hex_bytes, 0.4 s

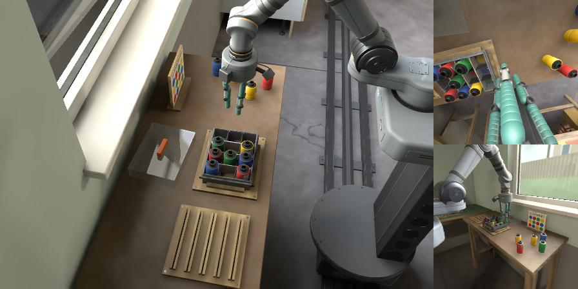R 72 928 920, -2 100 0, -33 -1 94, 33. Base. Camera 1046, 1 77 63, 100 -1 0

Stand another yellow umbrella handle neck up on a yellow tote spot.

4FAB8082F800800800BC8800800800
